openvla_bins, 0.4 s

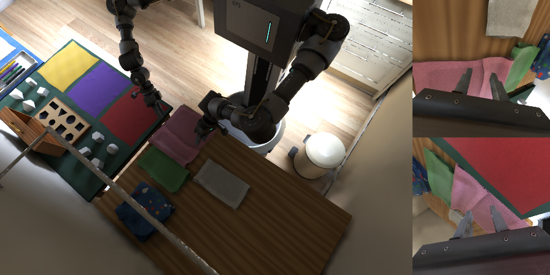R -226 -115 1235, 36 79 49, -2 -52 85, 40. L -27 14 1188, -30 64 71, -65 41 -64, 40. Base. Camera 1949, -8 -37 -93

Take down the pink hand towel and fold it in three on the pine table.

142 116 132 165 142 158 92 139 114 131 144 140 114 93 128 128 128
